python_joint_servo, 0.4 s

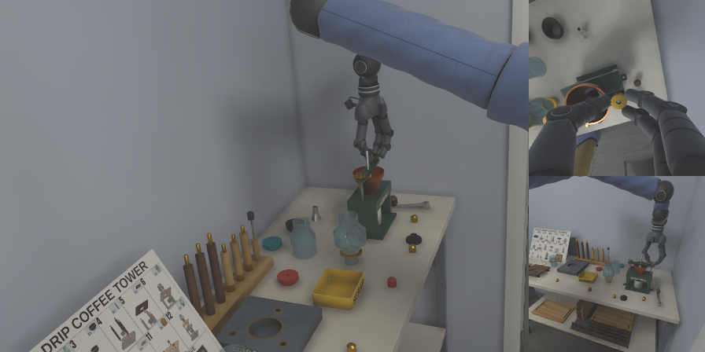R joints 114 32 97 89 69 21 -80, 372 -967 989, -1 0 -100, -69 -72 1, 20, tips 0 -22 177, 15 22 178, -15 19 177. Torso joints 685. Base. Camera 506 687 1620, 11 -92 -37, -99 -6 -13
arm.servo_j([1.990, 0.553, 1.696, 1.559, 1.210, 0.361, -1.390])
arm.gripper.move(0.020)
arm.move_thumb(0.000, -0.022, 0.177)
arm.move_index(0.015, 0.022, 0.178)
arm.move_middle(-0.015, 0.019, 0.177)
torso.move(0.685)
base.move(0.000, 0.000, 0.000)

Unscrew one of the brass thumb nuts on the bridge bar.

arm.servo_j([2.102, 0.569, 1.762, 1.571, 1.069, 0.443, -0.691])
arm.gripper.move(0.026)
arm.move_thumb(0.000, -0.025, 0.177)
arm.move_index(0.015, 0.024, 0.178)
arm.move_middle(-0.015, 0.023, 0.177)
